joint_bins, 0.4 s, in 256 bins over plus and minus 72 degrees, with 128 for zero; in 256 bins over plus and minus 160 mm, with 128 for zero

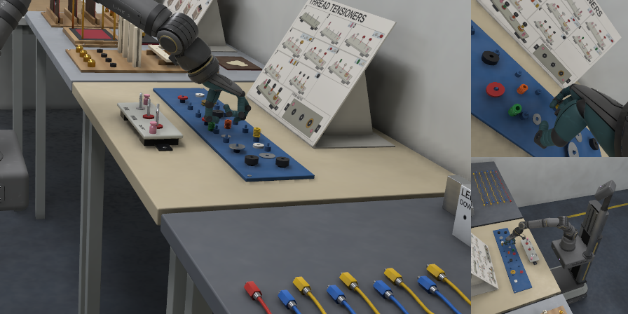R joints 143 -33 118 101 67 35 -54, 568 -87 36, 5 0 -100, 99 -9 5, 18, tips 14 18 90, 14 61 92, 6 36 62. Torso joints 439. Base. Camera 35 -1536 470, 34 89 -31, 94 -33 8

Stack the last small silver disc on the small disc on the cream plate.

130 122 130 130 141 126 118 40 129 132 128 129 125 128 128 128 128 127 128 128 128
